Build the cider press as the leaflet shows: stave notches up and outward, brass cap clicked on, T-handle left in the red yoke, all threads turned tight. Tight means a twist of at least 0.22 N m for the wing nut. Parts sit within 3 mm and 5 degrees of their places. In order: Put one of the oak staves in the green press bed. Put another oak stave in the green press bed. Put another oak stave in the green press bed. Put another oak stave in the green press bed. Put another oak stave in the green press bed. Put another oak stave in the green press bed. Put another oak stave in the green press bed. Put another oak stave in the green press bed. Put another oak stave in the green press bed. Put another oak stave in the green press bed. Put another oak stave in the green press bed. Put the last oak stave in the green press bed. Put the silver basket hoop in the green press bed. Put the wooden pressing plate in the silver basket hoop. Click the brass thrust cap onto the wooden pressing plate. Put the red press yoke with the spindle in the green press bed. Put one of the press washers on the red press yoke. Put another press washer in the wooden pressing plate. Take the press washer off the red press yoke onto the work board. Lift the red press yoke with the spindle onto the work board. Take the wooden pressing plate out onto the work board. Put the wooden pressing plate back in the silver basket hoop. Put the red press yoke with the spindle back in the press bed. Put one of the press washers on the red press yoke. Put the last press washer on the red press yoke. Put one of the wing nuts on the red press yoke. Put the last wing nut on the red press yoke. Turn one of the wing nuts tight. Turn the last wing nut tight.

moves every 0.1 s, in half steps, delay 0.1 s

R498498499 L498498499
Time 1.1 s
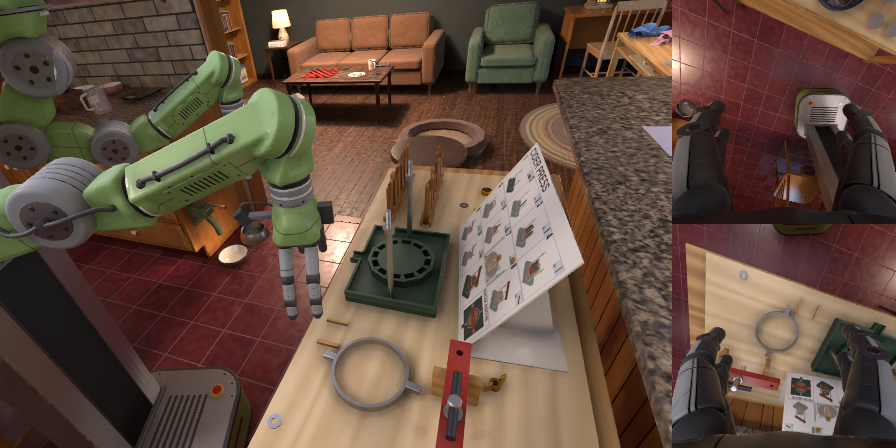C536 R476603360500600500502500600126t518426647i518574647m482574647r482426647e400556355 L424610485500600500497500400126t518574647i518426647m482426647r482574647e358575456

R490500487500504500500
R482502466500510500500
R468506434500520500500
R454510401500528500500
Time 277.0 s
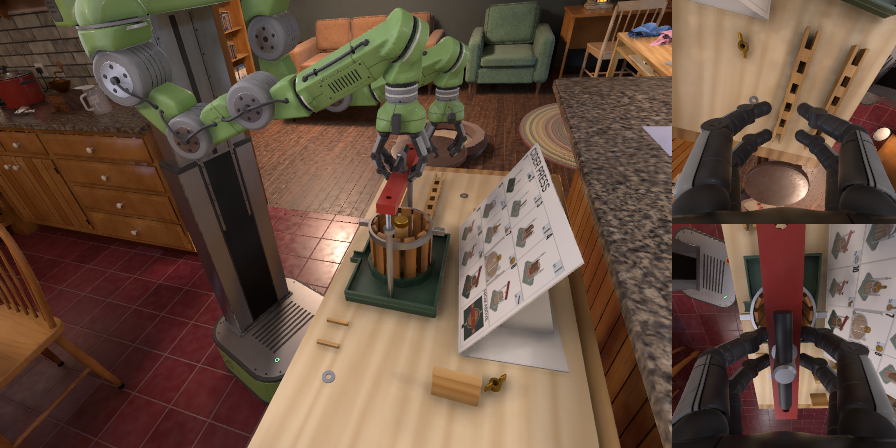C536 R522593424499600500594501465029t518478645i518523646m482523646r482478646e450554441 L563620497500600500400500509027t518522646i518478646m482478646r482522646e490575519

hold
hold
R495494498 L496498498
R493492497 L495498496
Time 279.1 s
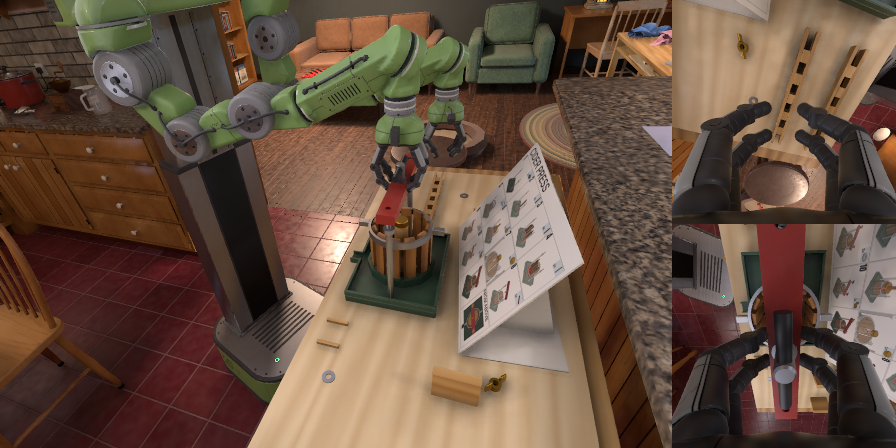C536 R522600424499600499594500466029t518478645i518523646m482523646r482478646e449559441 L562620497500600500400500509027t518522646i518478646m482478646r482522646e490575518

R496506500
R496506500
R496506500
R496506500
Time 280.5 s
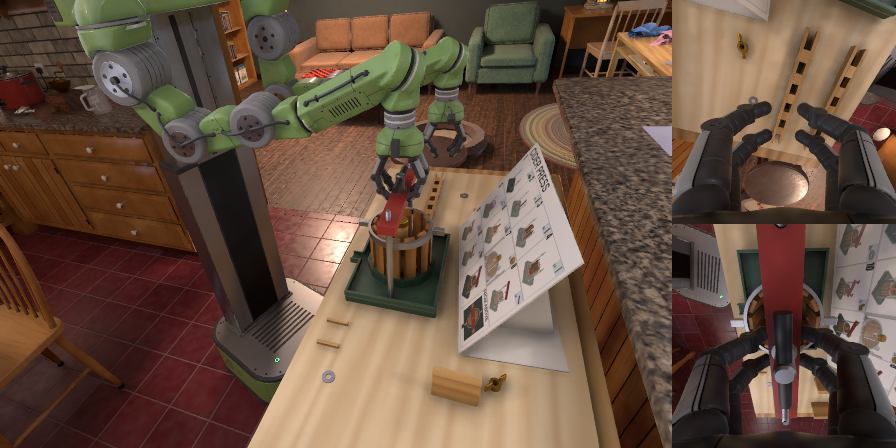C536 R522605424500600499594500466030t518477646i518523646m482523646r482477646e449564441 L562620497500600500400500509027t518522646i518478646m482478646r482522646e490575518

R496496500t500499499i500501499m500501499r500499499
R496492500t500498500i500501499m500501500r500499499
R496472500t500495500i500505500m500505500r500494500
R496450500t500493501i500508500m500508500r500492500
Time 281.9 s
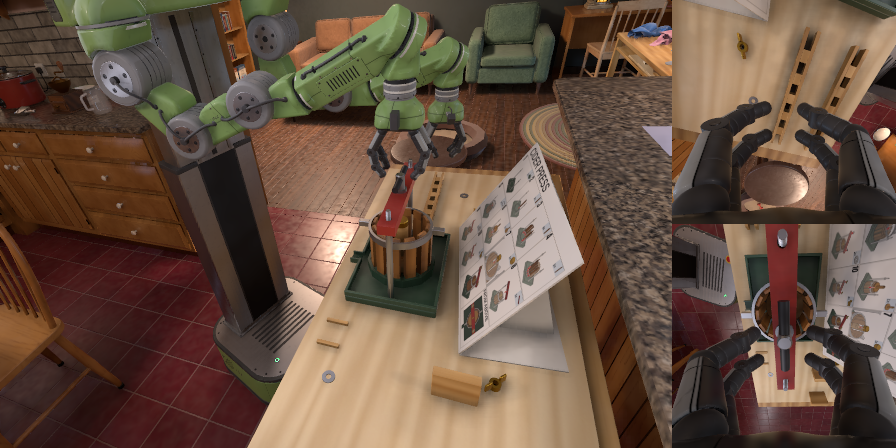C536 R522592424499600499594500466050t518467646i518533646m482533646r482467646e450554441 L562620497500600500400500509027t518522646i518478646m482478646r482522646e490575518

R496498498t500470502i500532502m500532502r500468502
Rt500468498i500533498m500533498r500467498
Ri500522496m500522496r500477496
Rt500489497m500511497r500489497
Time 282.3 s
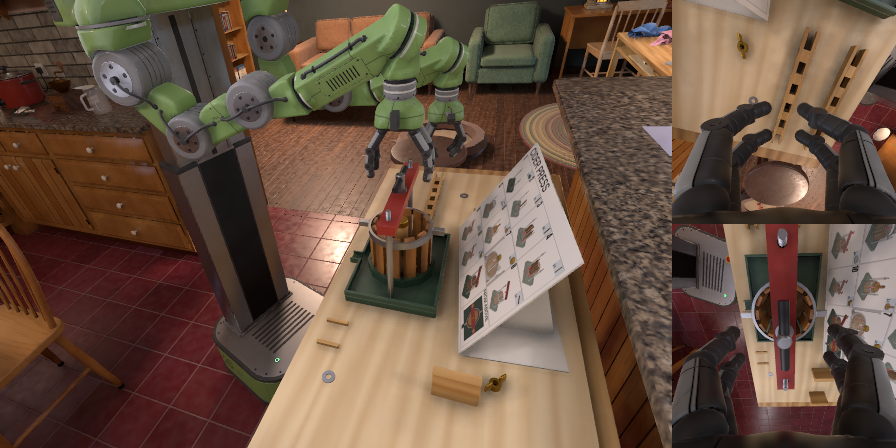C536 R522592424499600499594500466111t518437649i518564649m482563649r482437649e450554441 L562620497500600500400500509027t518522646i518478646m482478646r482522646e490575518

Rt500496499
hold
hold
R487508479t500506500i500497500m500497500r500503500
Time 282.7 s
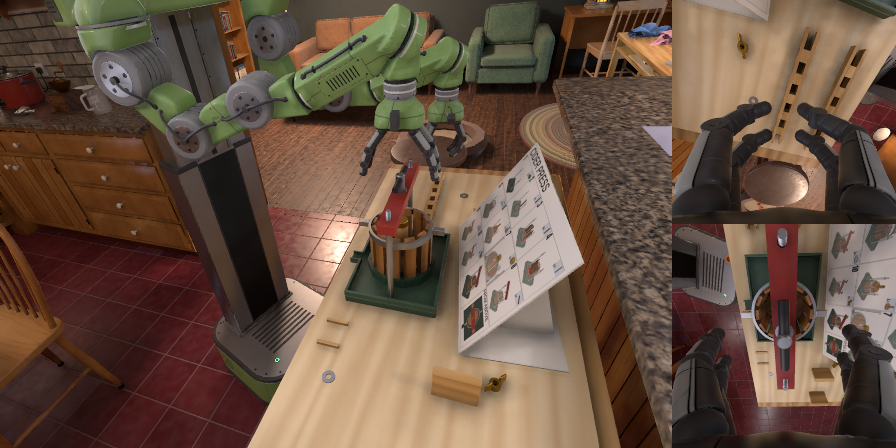C536 R522592424499600499594500466126t518426647i518573646m482574647r482426647e450554441 L562620497500600500400500509027t518522646i518478646m482478646r482522646e490575518

R475520452t500512500i500491500m500491500r500508500e486512478
R461536420t500512500i500488500m500488500r500512500e474522465
R451548398t500509500i500488500m500489500r500511500
R445556386t500506500i500489500m500489500r500511500
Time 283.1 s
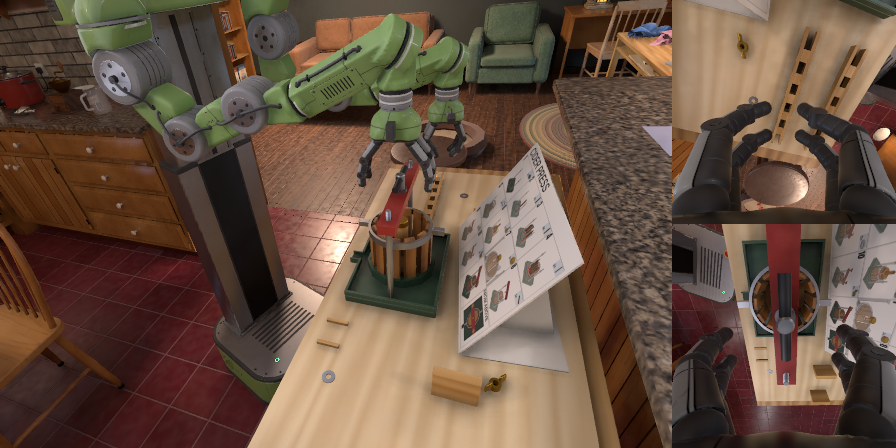C536 R518596415500600499594500466112t518437647i518565647m482565647r482435647e447556437 L562620497500600500400500509027t518522646i518478646m482478646r482522646e490575518

R443558385497500501500t500505500i500488500m500489500r500511500
R442562389t500505500i500488500m500489500r500511500
R440566393t500506500i500488498m500489499r500511500
R436568397498496499500t500507500i500488493m500488495r500511495
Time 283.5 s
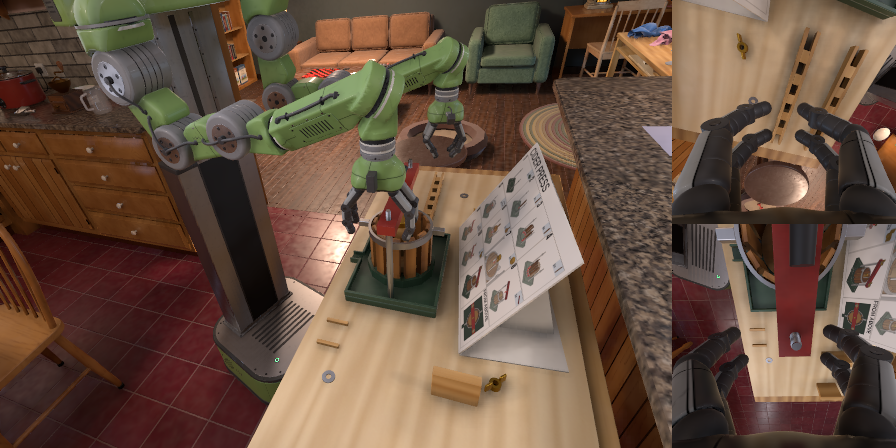C536 R507608392499600498594500466089t518445647i518550647m482551647r482449647e440565427 L562620497500600500400500509027t518522646i518478646m482478646r482522646e490575518

R432572402497494501500t500508499i500488486m500488489r500511490e464538462
R428574405497494501500t500508498i500488487m500487486r500512485e463532466
R427576407497494501500t500509494i500490491m500489489r500511488
R427578409498494499500t500509491i500497496m500491494r500510493
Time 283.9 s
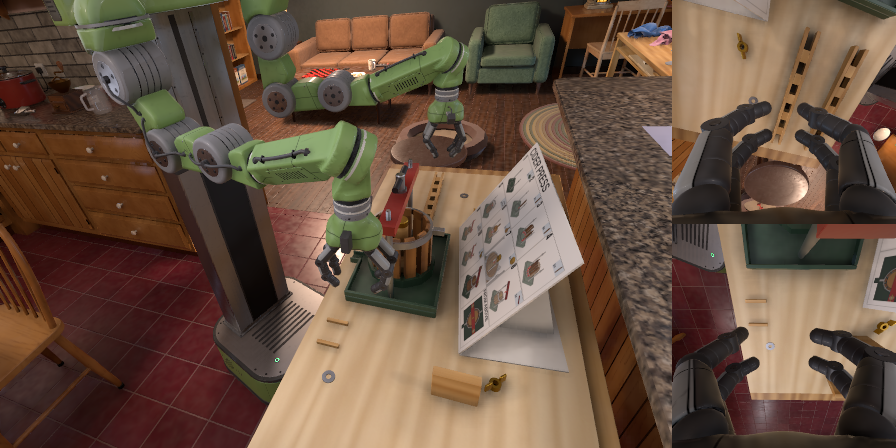C536 R494623372499600497595501469063t518454646i518533634m482535636r482464637e433573419 L562620497500600500400500509027t518522646i518478646m482478646r482522646e490575518

R431580413496494498500t500510488i500497499m500498498r500503498
R438588422496494498500t500511490i500497500m500497500r500504500
R448590435498494499500t500509494m500498500r500502500
R467582461t500504500i500499500r500501500
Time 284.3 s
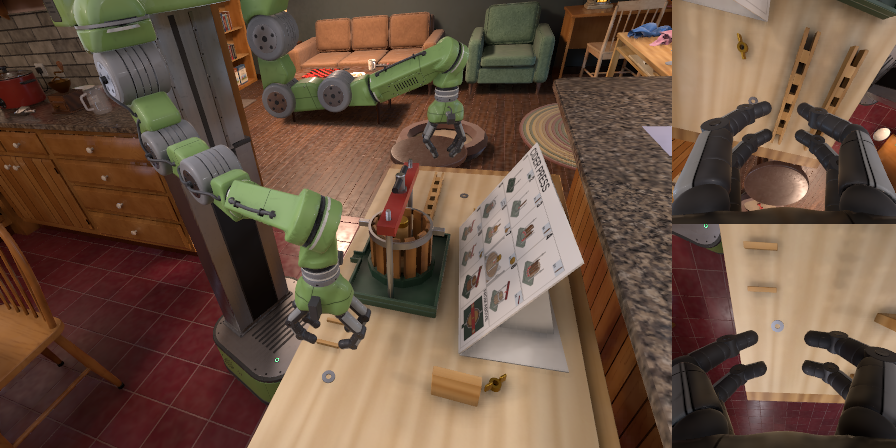C536 R480640354499600497596500473043t518468633i518528631m482527631r482473630e427580412 L562620497500600500400500509027t518522646i518478646m482478646r482522646e490575518

R486564483t500501501i500490496m500490496r500510496
R496536498t500502499i500499500m500499500r500501500
Rm500502501
R499498502
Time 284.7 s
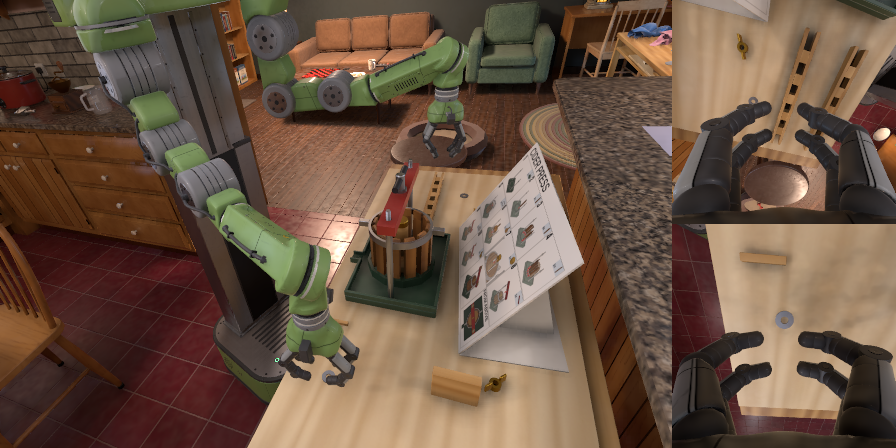C536 R475654348499600497597500475033t518473632i518521629m482521629r482479629e425584409 L562620497500600500400500509027t518522646i518478646m482478646r482522646e490575518

hold
R497500501
R501514503498500499500r500499500
R503532503
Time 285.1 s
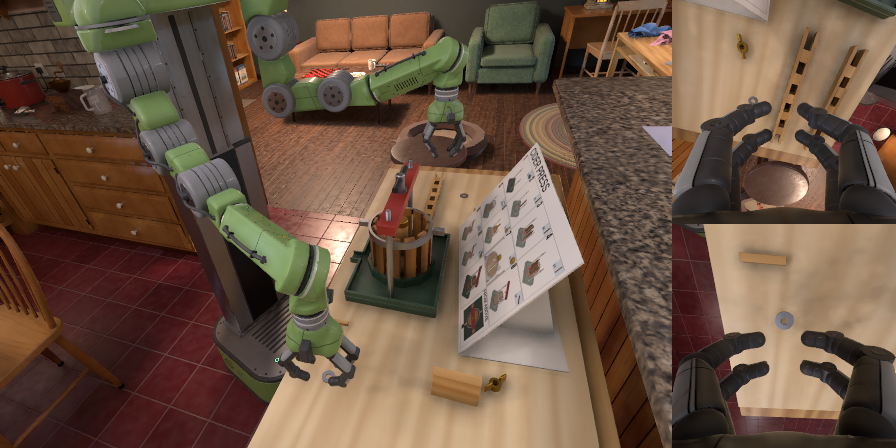C536 R475654348499600496597500475035t518474631i518525631m482525631r482475630e425585409 L562620497500600500400500509027t518522646i518478646m482478646r482522646e490575518

R501544503
R499544502
R497534501
R497522501
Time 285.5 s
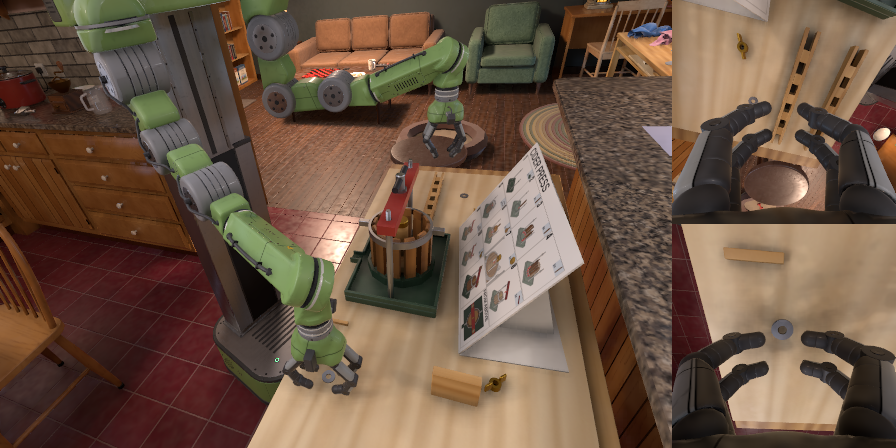C536 R476662349499600496597500475035t518474631i518525631m482525631r482474630e426587409 L562620497500600500400500509027t518522646i518478646m482478646r482522646e490575518

hold
hold
hold
hold
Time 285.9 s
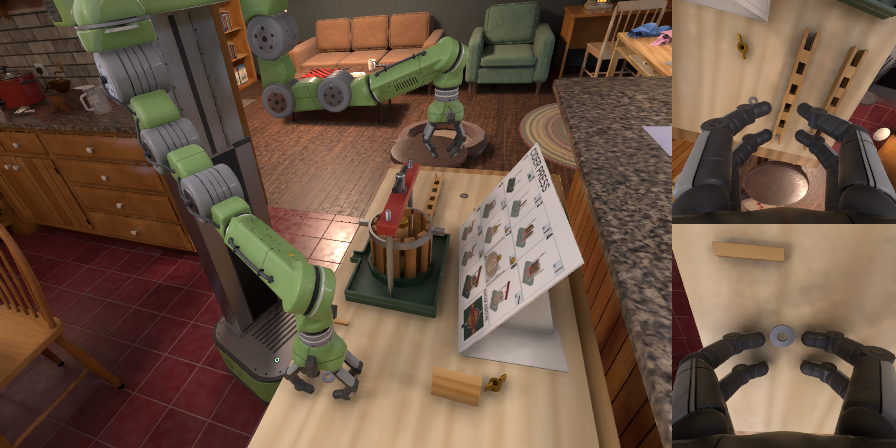C536 R476665349499600496597500475035t518474631i518525630m482525631r482474630e426587409 L562620497500600500400500509027t518522646i518478646m482478646r482522646e490575518

hold
Ri500501500
R499500502
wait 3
Rt500506500i500495500m500494500r500505500
Rt500511500i500490500m500490500r500511500
Rt500502499i500497499m500497498r500503499
Rt500501499i500496498m500496497r500504498
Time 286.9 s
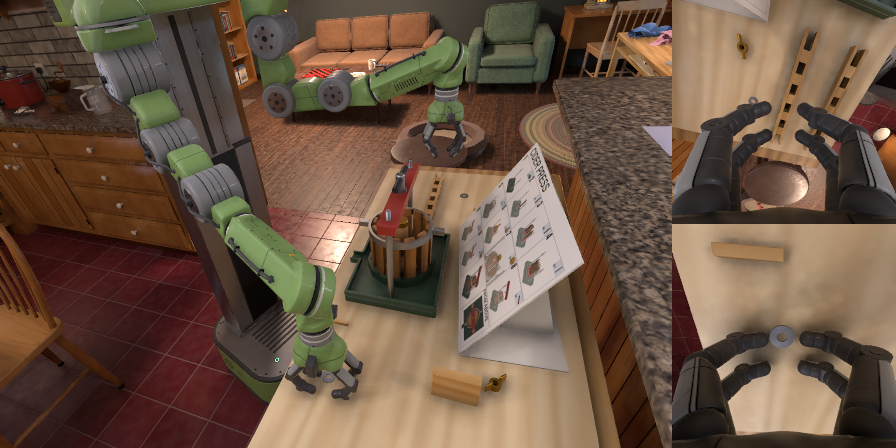C536 R476665349499600496597500475026t518480630i518521630m482521631r482479631e426587409 L562620497500600500400500509027t518522646i518478646m482478646r482522646e490575518

Rt500501499i500496498m500496498r500503498
Ri500496499m500496499
Rt500500501i500500502m500501502r500500502
Ri500501501m500502501r500499501
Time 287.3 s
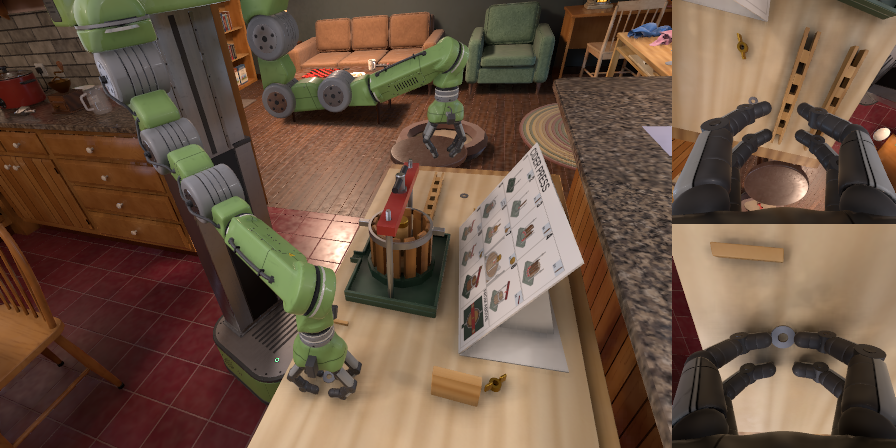C536 R476665349499600496597500475021t518481630i518518629m482516628r482483629e426587409 L562620497500600500400500509027t518522646i518478646m482478646r482522646e490575518

Rt500502499i500497499m500498500r500502499
Rt500503499i500496498m500496499r500504498
Rt500504499i500495499m500495499r500505499
hold
hold
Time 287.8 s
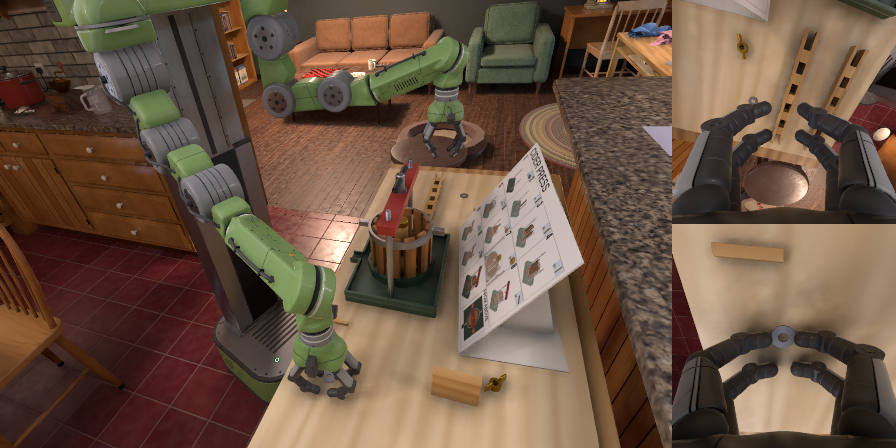C536 R476665349499600496597500475020t518482630i518518630m482514629r482486628e426587409 L562620497500600500400500509027t518522646i518478646m482478646r482522646e490575518

Ri500494498
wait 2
R497496501
R497492501
R497484501
R499480502
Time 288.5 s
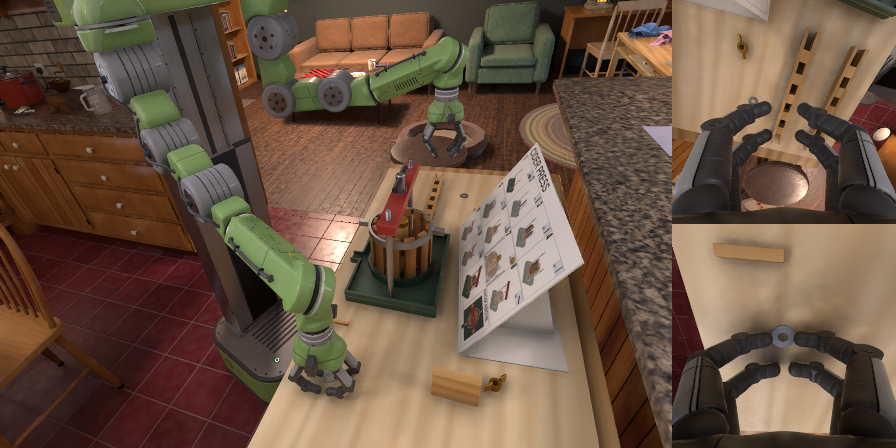C536 R476664349499600496597500475020t518482631i518518631m482512628r482488628e426587409 L562620497500600500400500509027t518522646i518478646m482478646r482522646e490575518

R499474502
R499472502
R497480501
hold
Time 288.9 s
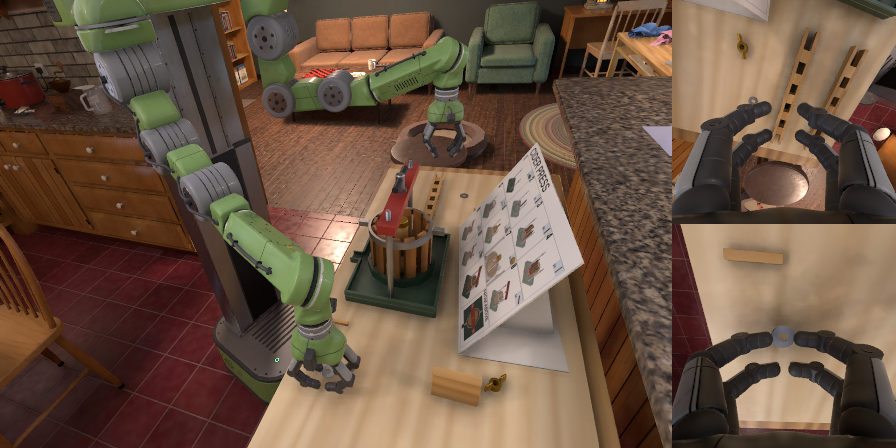C536 R476660349499600495597499475020t518482631i518518631m482512628r482488628e426587409 L562620497500600500400500509027t518522646i518478646m482478646r482522646e490575518

hold
hold
R510478513500496500500
R521452527500492500500
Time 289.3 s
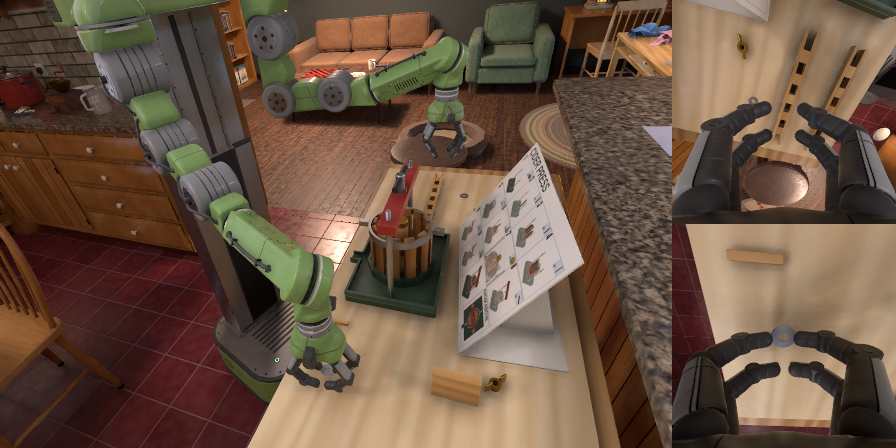C536 R476659349499600496597500475020t518482631i518518631m482512628r482488628e426587409 L562620497500600500400500509027t518522646i518478646m482478646r482522646e490575518

R537420545500488500500
R546402560500484500500
R556388566500482500500
R558386567502482501500
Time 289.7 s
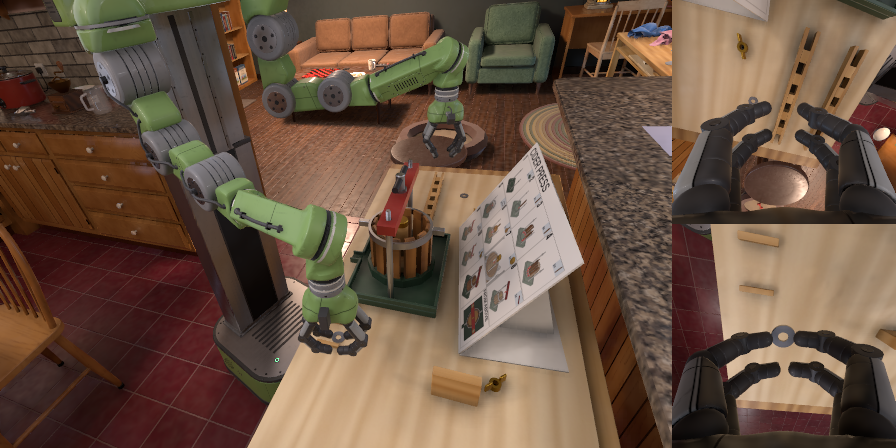C536 R484642358500600495599499484020t518482631i518518631m482512628r482488628e428584414 L562620497500600500400500509027t518522646i518478646m482478646r482522646e490575518

R557386564502482501500
R556386566502480501500
R558384567502480501500
R558384567502480501500
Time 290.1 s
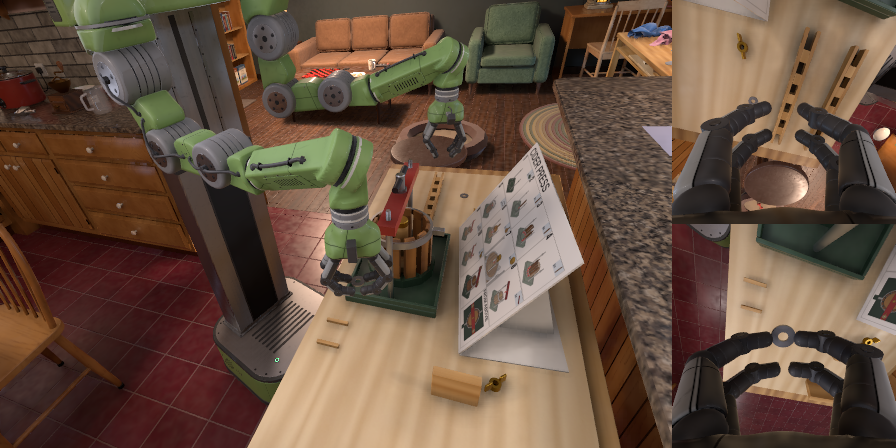C536 R497619371501600495600499498020t518482631i518518631m482512628r482488628e434574419 L562620497500600500400500509027t518522646i518478646m482478646r482522646e490575518

R557386569502482501500
R555394568502482501500
R550418561502484501500
R538450547500486500500
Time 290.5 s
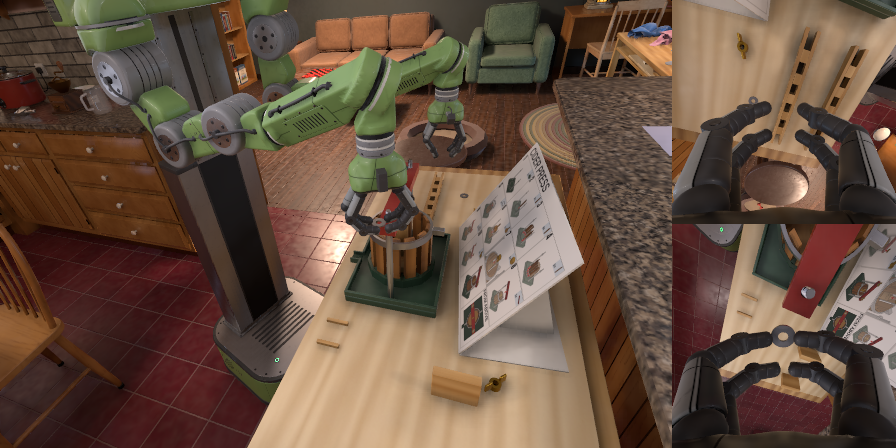C536 R509597385501600496599499511020t518482631i518518631m482512628r482488628e442559423 L562620497500600500400500509027t518522646i518478646m482478646r482522646e490575518

R522494529500490500500
R509522515
R502524505
R497510501
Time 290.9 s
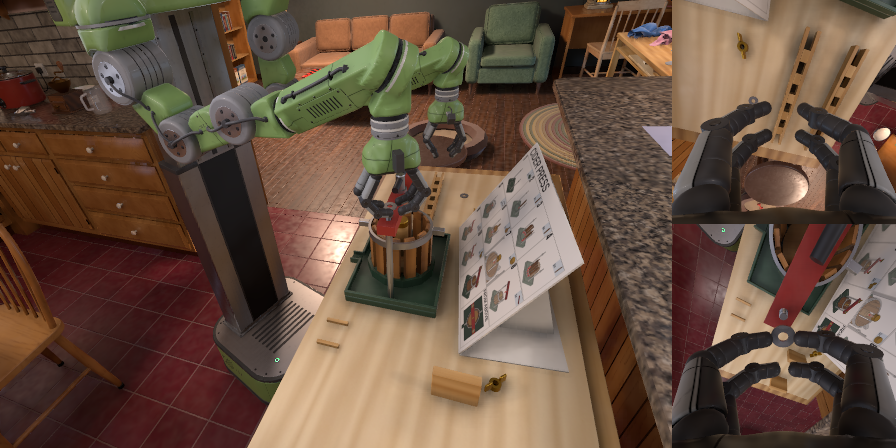C536 R514597390501600496599500516020t518482631i518518631m482512628r482488628e446555426 L562620497500600500400500509027t518522646i518478646m482478646r482522646e490575518

hold
hold
hold
hold
hold
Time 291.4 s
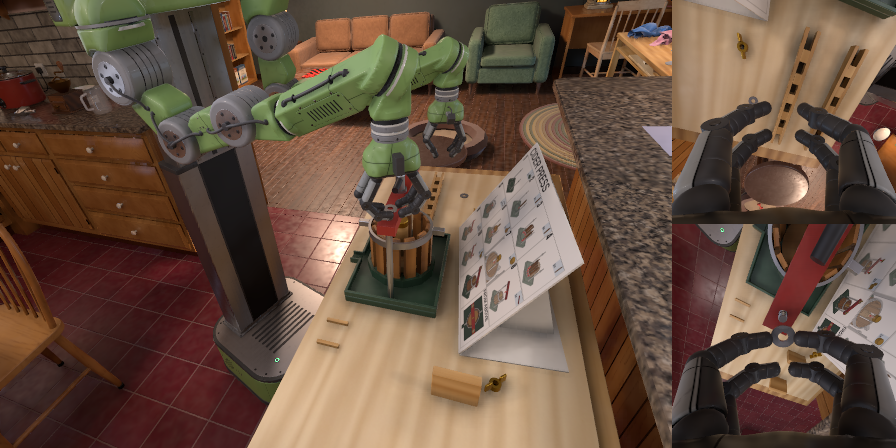C536 R514598390501600496599500516020t518482631i518518631m482512628r482488628e446556426 L562620497500600500400500509027t518522646i518478646m482478646r482522646e490575518

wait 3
R496498500
hold
hold
R494502508
R493504516
R491508520
R494506515
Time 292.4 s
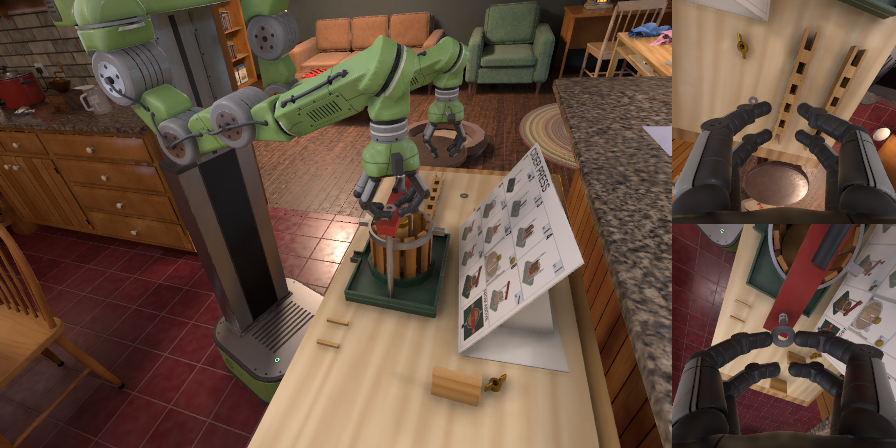C536 R514598392501600496599499516020t518482631i518518631m482512628r482488628e446557427 L562620497500600500400500509027t518522646i518478646m482478646r482522646e490575518

R496506509
R497504503e501498498
Re501498498
R496502498
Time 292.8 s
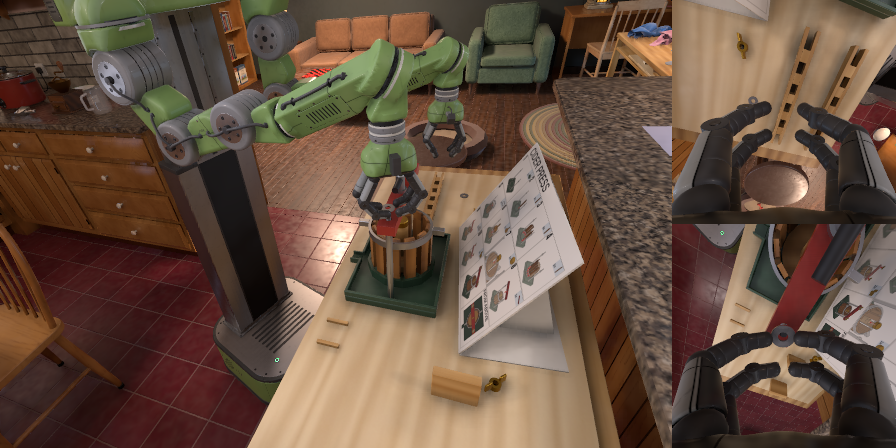C536 R513600394501600496599500516020t518482631i518518631m482512628r482488628e445559428 L562620497500600500400500509027t518522646i518478646m482478646r482522646e490575518

R496504500
R496504500
R497504501
R497506501
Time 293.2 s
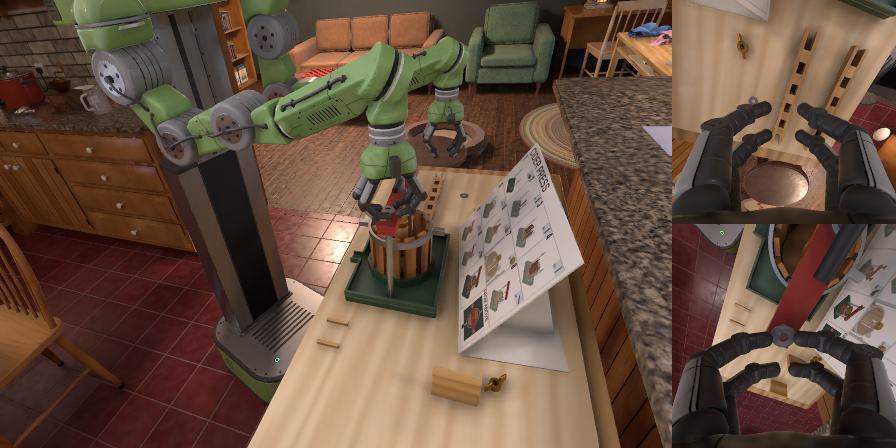C536 R513600394501600496599500516020t518482631i518518631m482512628r482488628e445559428 L562620497500600500400500509027t518522646i518478646m482478646r482522646e490575518

hold
R496502500
hold
hold
R498504499
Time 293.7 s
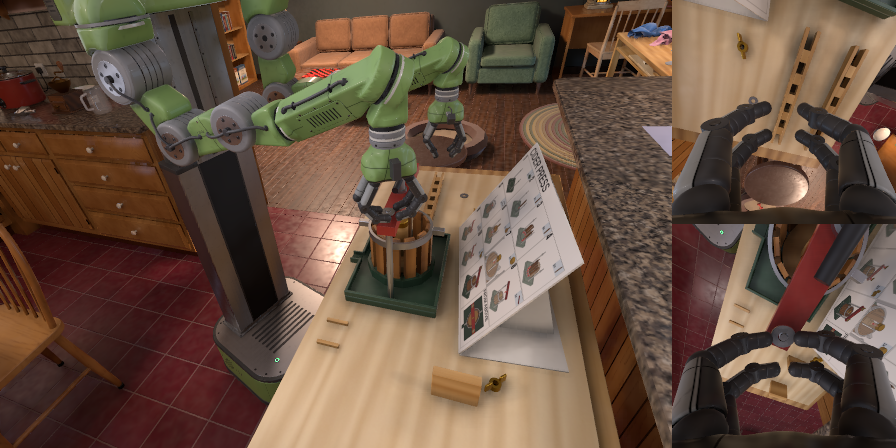C536 R513602394501600496599500516020t518482631i518518631m482512628r482488628e445560428 L562620497500600500400500509027t518522646i518478646m482478646r482522646e490575518

R498510499500498500500
R497514501
R496512500
R496510500
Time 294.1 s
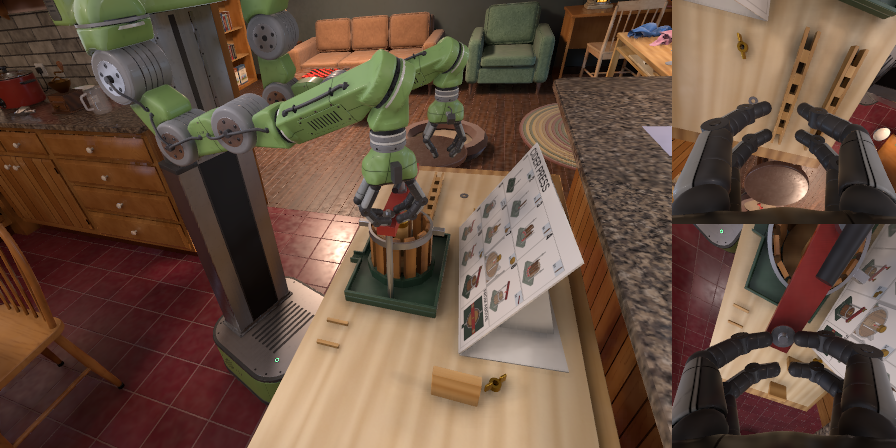C536 R513603394501600496599500517020t518482631i518518631m482512628r482488628e445561428 L562620497500600500400500509027t518522646i518478646m482478646r482522646e490575518

R496506500
hold
hold
hold
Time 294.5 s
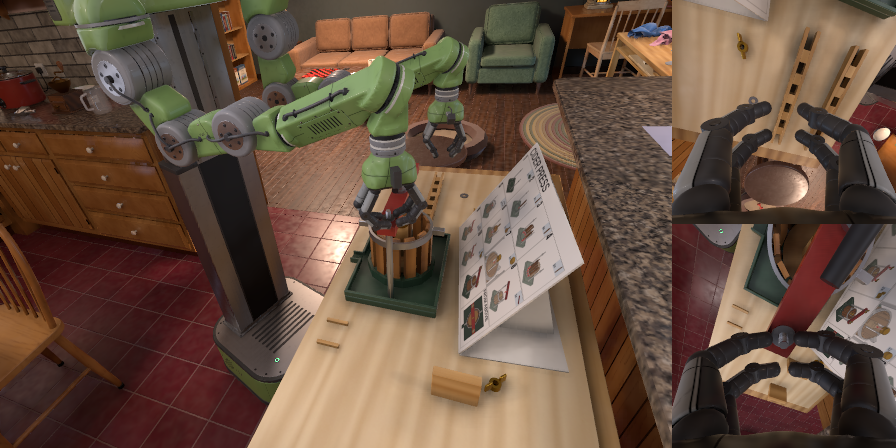C536 R513605394501600496599500517020t518482631i518518631m482512628r482488628e444562428 L562620497500600500400500509027t518522646i518478646m482478646r482522646e490575518

R498500499 Lt500503501i500497501m500497501r500503501
Lt500515505i500485504m500485504r500515504
Lt500533505i500467504m500466504r500533504
Lt500541501i500456500m500456500r500544500
R496498500 Lt500534496i500463496m500463496r500537496
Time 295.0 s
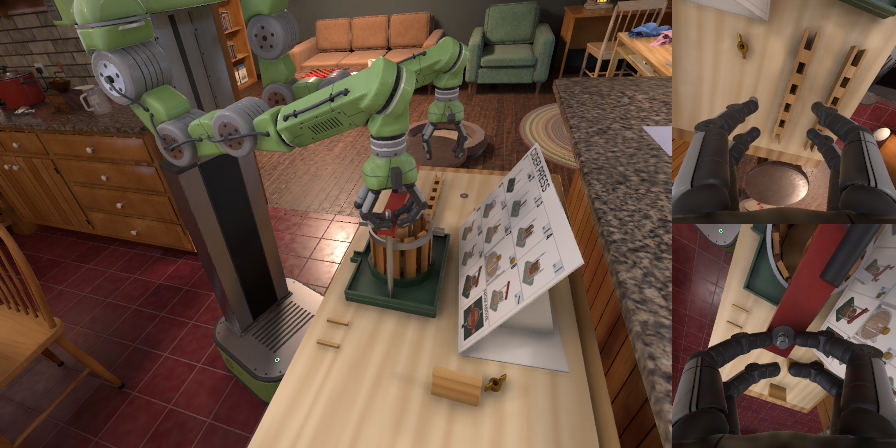C536 R513605394501600496599500517020t518482631i518518631m482512628r482488628e445562428 L562620497500600500400500509075t518547652i518455651m482455651r482545651e490575518

Lt500521495
hold
hold
Lt501500500
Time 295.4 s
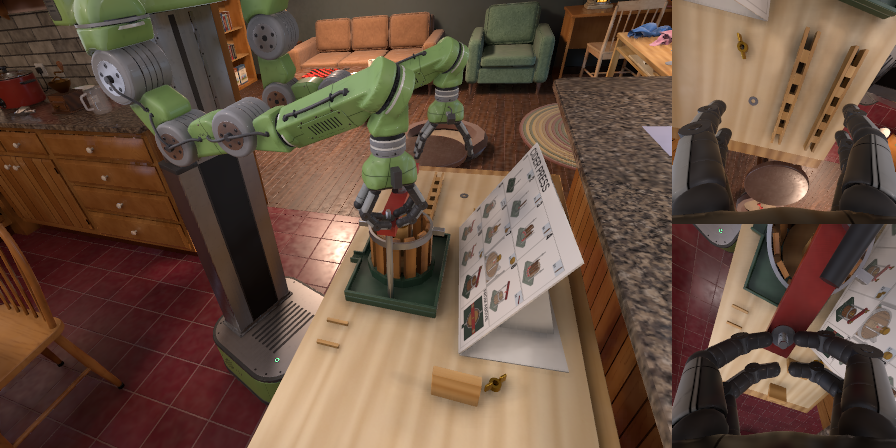C536 R513605394501600496599500517020t518482631i518518631m482512628r482488628e445562428 L562620497500600500400500509126t518575647i518426647m482426647r482574647e490575518

Rt500502499i500497498 L503504503500502500500t500489500i500505500m500505500r500495500
R496496500t500500499i500499500 L516516509500506500500t500487500i500511500m500511500r500489500
Rt500499500i500501500m500501500r500499500 L535534520501512498500t500489500i500511500m500512500r500489500
R497496501t500498500i500502500m500502500r500498500 L552554530503518499500t500493499i500510499m500511499r500490499
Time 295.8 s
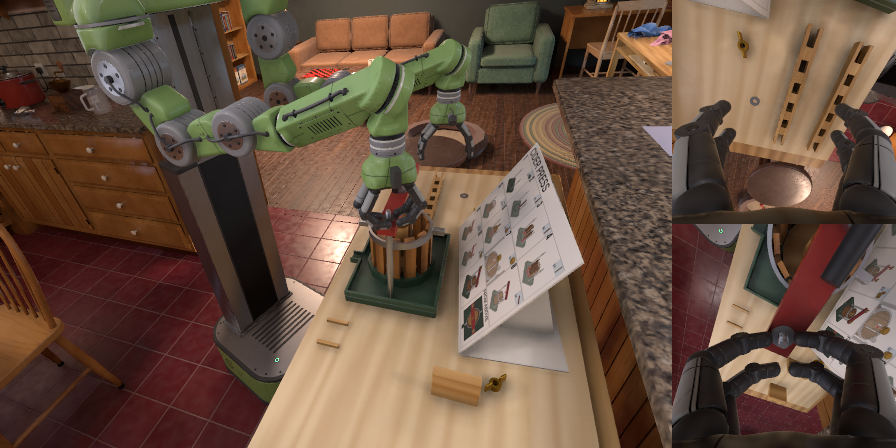C536 R513605394501600496599500517020t518482630i518518631m482512628r482488628e445562428 L565622498499600500401499512112t518563647i518435647m482435647r482565647e492576518

R497484501t500497500i500503500m500503500r500497500 L565572537503524497500t500494500i500510500m500511500r500490500
R498462499t500494500i500507500m500510501r500490501 L570580540503526497500t500495500i500511500m500511500r500489500
R487448494500504500500m500511502r500489502 L565586537504524495500t500495500i500512500m500512500r500489500
R472448485503508499500 L552588531504518495500t500494500i500511499m500512497r500489499
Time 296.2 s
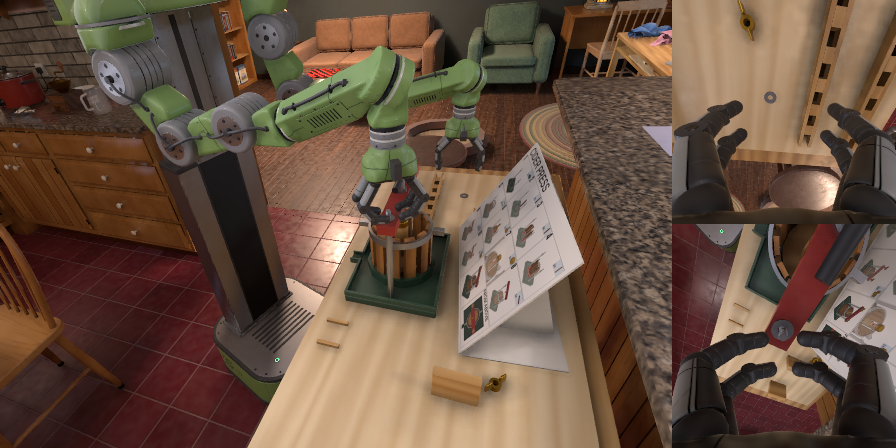C536 R513600394501600496599499517030t518477631i518522631m482518629r482482629e445560428 L578637505499600502404498528092t518556647i518447647m482448647r482552647e502581519

R442464468504516500500 L531580520502512495500t500493500i500511494m500512492r500489494
R411484448504526502500e451492478 L514562508502506495500t500492500i500512488m500513486r500488489
R387504435505532502500e436506476 L501540503t500492497i500512485m500511487r500488485
R378518429505536502500r500499500e432516476 Lt500491494i500511490m500510492r500489490
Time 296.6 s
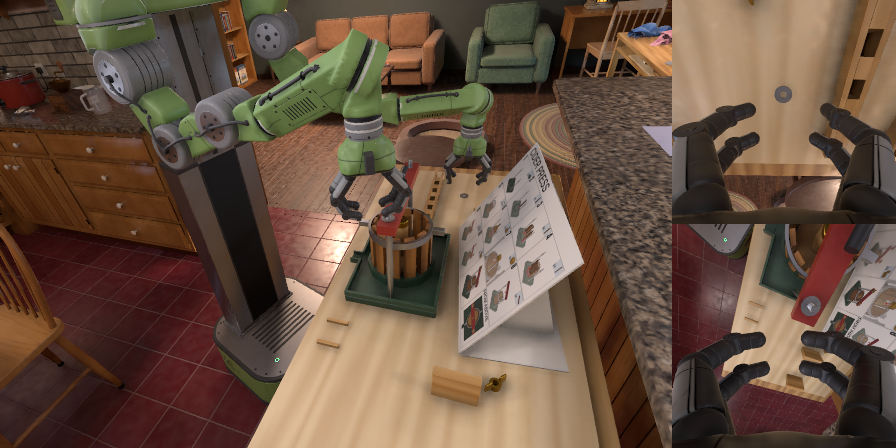C536 R501594386501600497600499503034t518475631i518525631m482524630r482476630e438557426 L585653509500600504406499535066t518546647i518464638m482466636r482536639e508585520

R392524437505532502500e441520481 Lt500491490i500508495m500503497r500491495
R416520452504526502500e455514487 L498498499t500489487i500503499m500504499r500497498
R448514470501516503500e475508491 Lt500489490i500503500r500497499
R475506487e491502496 Lt500492495i500502500
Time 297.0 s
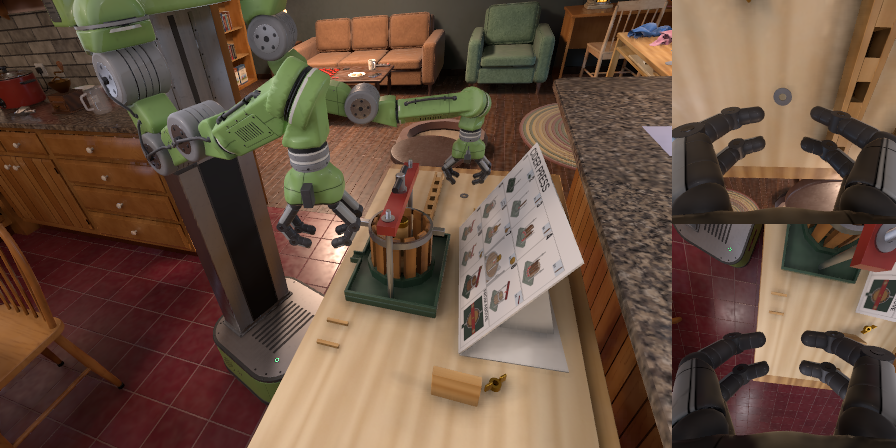C536 R481598375501600500599499483034t518475631i518525631m482524630r482475630e425560423 L584654509502600505406500534044t518533634i518473631m482472631r482527631e508587520

R493502497499502502500e501500498 Lt500496501i500503499m500503499r500497499
Re503498499 Lt500497502i500514494m500514494r500486494
Lt500503499i500501500m500500501r500500501
Lt500498497i500498501m500498501r500502501
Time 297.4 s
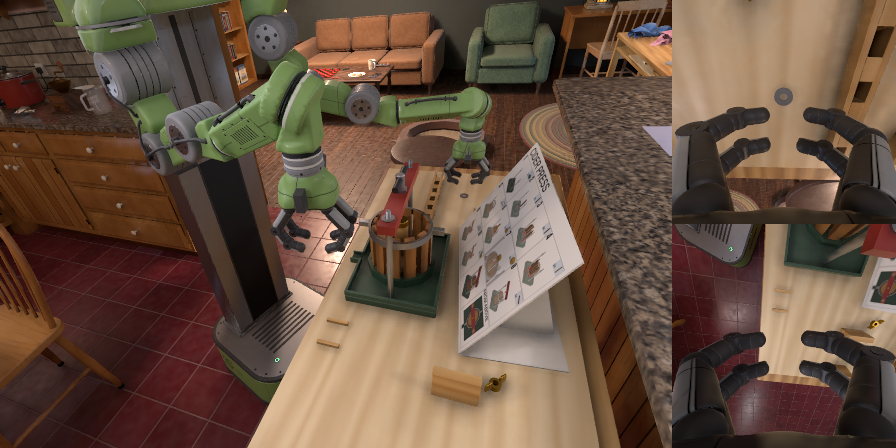C536 R480599374500600500598500481034t518475631i518525631m482524630r482475630e424560422 L585654509502600505406500534029t518526633i518481628m482481628r482519628e508587520

L498506499498502499500t500499498i500493503m500493503r500507503
L501522498m500497501
L501538498
L500544500
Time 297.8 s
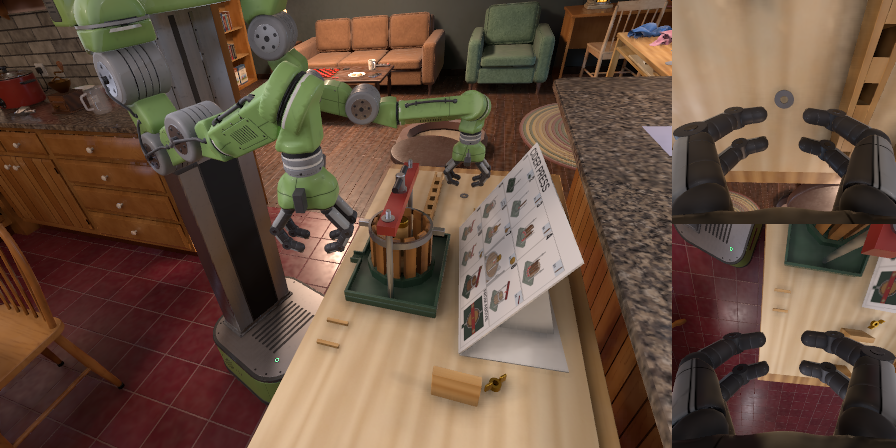C536 R480599374500600500598500481034t518475631i518525631m482524630r482475630e424560422 L585657508502600504406500535034t518526630i518475631m482475631r482525631e508587520

L497540501
L497528501
L496514498
hold
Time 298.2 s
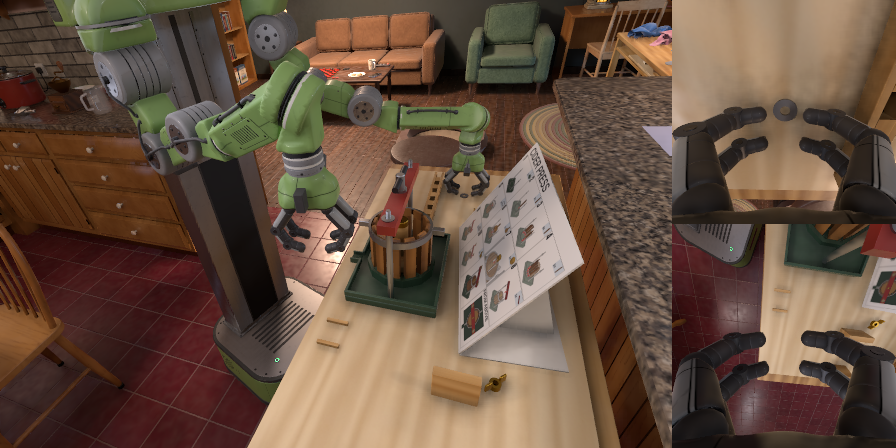C536 R480599374500600500598500481034t518475631i518525631m482524630r482475630e424560422 L585665509501600504406500535035t518526630i518475631m482475631r482525631e509588520

hold
L497498501
L497498501
hold
L497500501
hold
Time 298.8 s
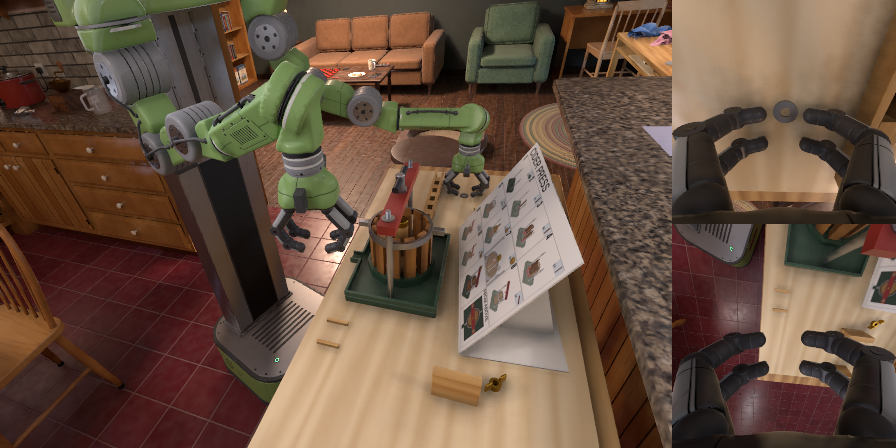C536 R480599374500600500598500481034t518475631i518525631m482524630r482475630e424560422 L585665508502600504406500535035t518526630i518475631m482475631r482525631e509589520

hold
Lt500495500i500503500m500503500r500497500
Lt500493500i500508500m500508500r500492500
Li500510500m500505500r500493500
Li500505500m500505500r500495500
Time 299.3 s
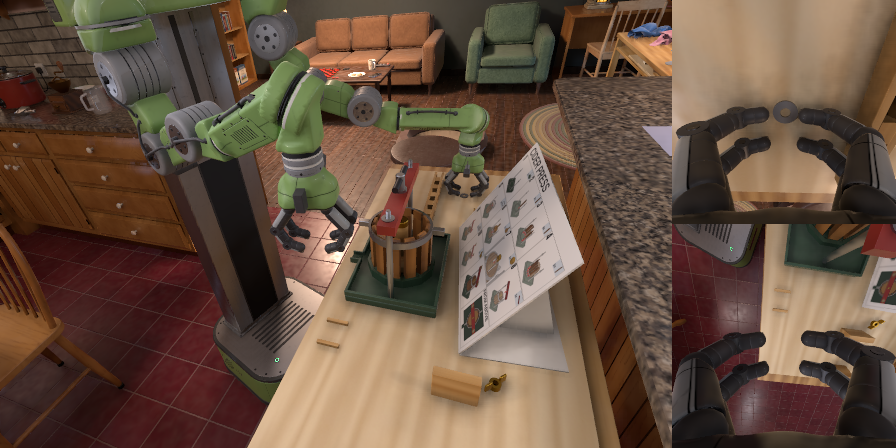C536 R480599374500600500598500481034t518475631i518525631m482524630r482475630e424560422 L585665508502600504406500535025t518521630i518479631m482479631r482521631e509589520

Li500504500m500505500r500495500
Lt500499500
Lt500497500i500501500
Lt500500499i500502499m500502499r500498499
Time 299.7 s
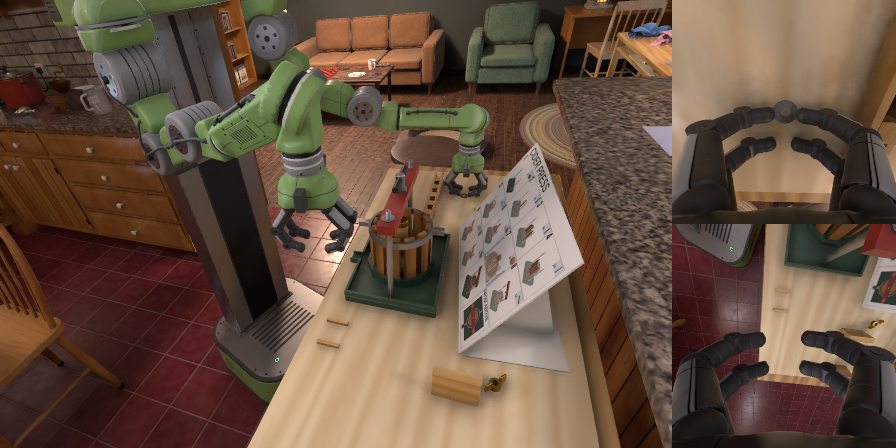C536 R480599374500600500598500481034t518475631i518525631m482524630r482475630e424560422 L585665509502600504406500535019t518519630i518483631m482485631r482515631e509589520

Lt500498498i500506497m500504497r500496497
hold
Lt500496499i500507498m500504499r500496499
hold
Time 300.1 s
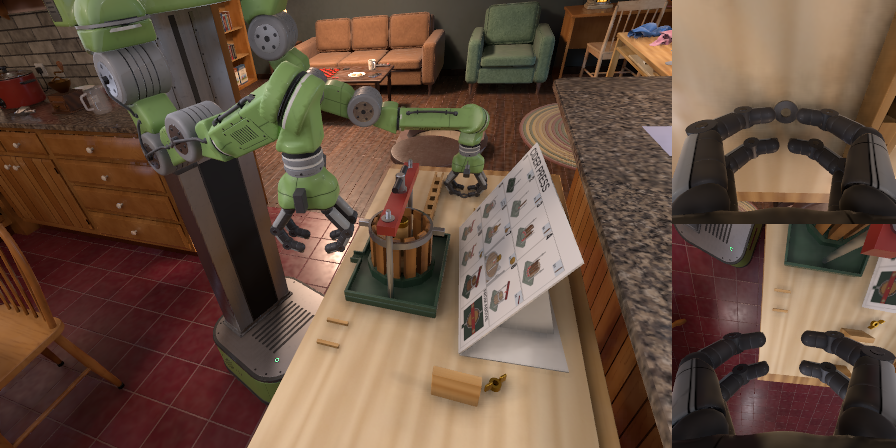C536 R480599374500600500598500481034t518475631i518525631m482524630r482475630e424560422 L585665508502600504406500535019t518519630i518484630m482488628r482512628e509589520

hold
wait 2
L496492498
L496486498i500506497
L498480499m500499500r500501500
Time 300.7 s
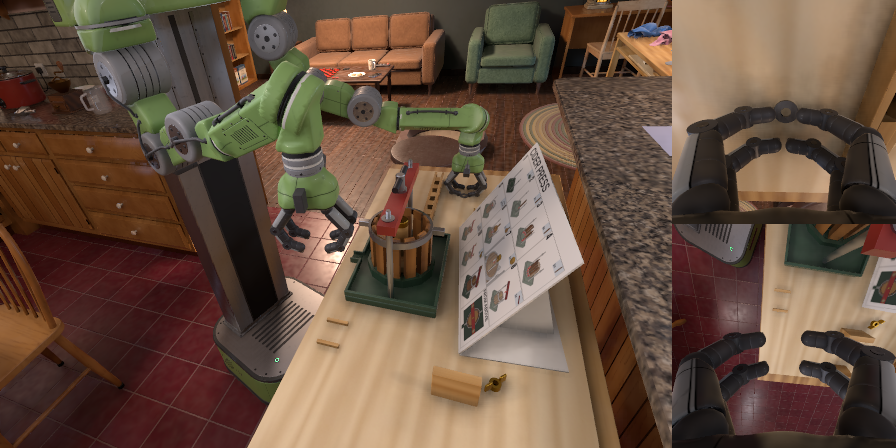C536 R480599374500600500598500481034t518475631i518525631m482524630r482475630e424560422 L585665508502600504406500535019t518519631i518484631m482490628r482510629e509589520

L498476499t500497499i500505498
L493458495t500498499i500504498m500498501r500502501
L489438484500502500500i500503499m500498501r500502501
L478416462m500498501r500502501
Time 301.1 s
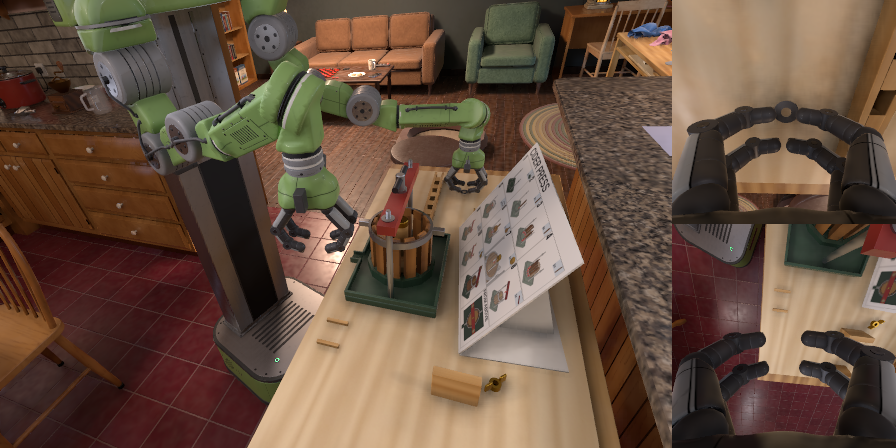C536 R480599374500600500598500481034t518475631i518525631m482524630r482475630e424560422 L585660508502600504406501535019t518519631i518484631m482489629r482511629e508588520

L467404440500504500500t500499499i500502499m500498501r500502501e483482475
L458404422499506502500
L455408414501506503500t500498499
L452412411501506503500t500497498i500504498m500501499r500498499
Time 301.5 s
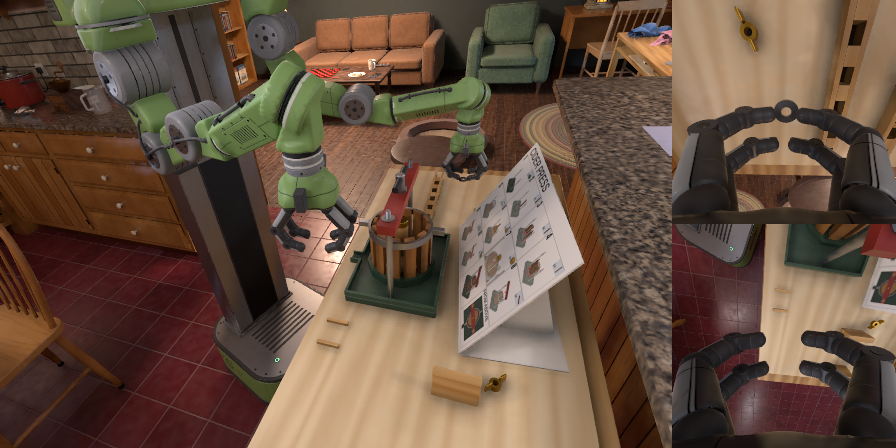C536 R480599374500600500598500481034t518475631i518525631m482524630r482475630e424560422 L579642497503600503408501538019t518519631i518484631m482487630r482513630e503585516

L451414408499506502500t500496498i500505497m500503498r500497498
L451416408499506502500i500506497r500497498
L451416408501506503500t500495498i500507497m500504499r500497499
L451416408501508503500
